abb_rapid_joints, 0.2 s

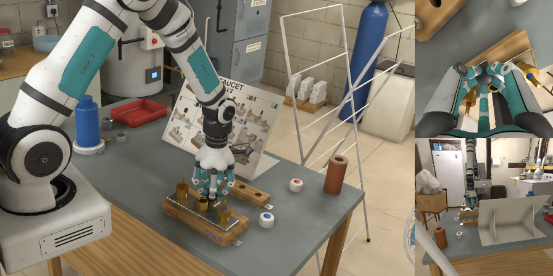R joints -3 31 115 0 34 168, 533 24 941, 0 0 -100, -97 -26 0, 26, tips 0 -20 147, 21 -7 146, 13 18 146, -12 17 147, -19 -7 146. Torso joints 756. Base. Camera -124 -728 1609, 57 69 -45, 79 -61 6
MoveAbsJ [-2.8,30.7,115.4,0.1,33.7,167.9], vmax, fine, tool0;
g_MoveTo 26.3;
Set_thumb [0.0,-20.1,146.9];
Set_index [20.7,-6.6,146.2];
Set_middle [12.8,18.2,146.4];
Set_ring [-12.2,17.2,147.3];
Set_little [-19.4,-6.6,146.1];
Set_torso [756.2];
Set_base [0.0,0.0,0.0];

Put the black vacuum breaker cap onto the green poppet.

MoveAbsJ [-2.8,30.6,115.2,0.0,34.0,167.5], vmax, fine, tool0;
g_MoveTo 12.7;
Set_thumb [0.0,-19.1,146.4];
Set_index [19.7,-6.0,145.7];
Set_middle [11.8,16.7,146.5];
Set_ring [-11.2,16.3,146.8];
Set_little [-17.9,-6.1,146.1];
